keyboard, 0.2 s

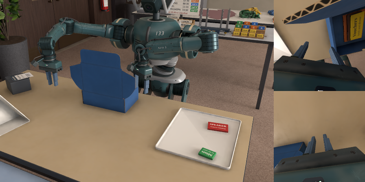R -435 576 1251, -1 100 0, -92 -1 40, 26. L 16 589 1210, -3 100 0, -59 -2 80, 71. Base. Camera 709, 0 45 89, 100 1 0

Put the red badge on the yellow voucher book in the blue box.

L> d48 f4 s23 e7
